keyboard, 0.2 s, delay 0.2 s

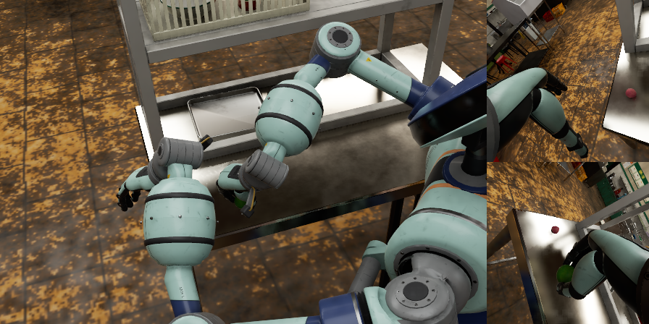R -63 882 871, 16 95 28, -81 -3 59, 31, tips 15 24 124, 21 69 125, 4 69 125, -12 63 122. L -236 810 793, 0 100 0, 88 0 -47, 96, tips 15 12 123, 21 -106 124, 4 -106 125, -13 -107 122. Camera 960, -4 66 75, 100 7 0

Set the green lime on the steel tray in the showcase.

R> d3 r3 w24 i1 e1 l1 x15
